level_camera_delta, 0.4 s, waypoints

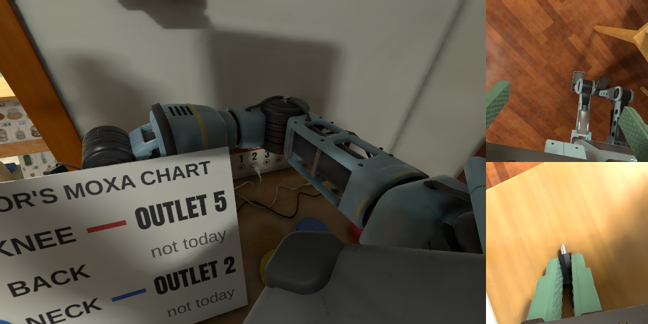R -283 373 258, -37 93 -6, -14 1 99, 11. L -362 34 -190, 0 100 0, 58 0 81, 110. Base. Head -54 36. Camera 1188, 0 58 81, 100 0 0

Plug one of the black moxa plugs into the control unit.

R562438538500503500489 B500500500
